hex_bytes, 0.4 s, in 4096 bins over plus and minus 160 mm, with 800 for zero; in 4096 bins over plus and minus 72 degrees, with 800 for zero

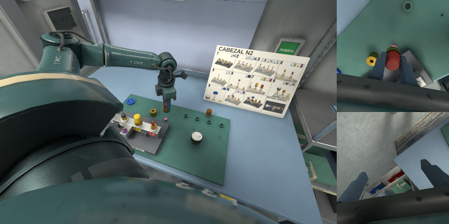R 386 232 -14, 0 100 0, -68 0 73, 110. L -8 453 483, -1 100 1, 30 1 -95, 27. Base. Head 47 46. Camera 562, 0 72 70, 100 0 0

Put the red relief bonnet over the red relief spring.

80080080080080080000058FA2E6037F97FD3CFDB3800800800800800
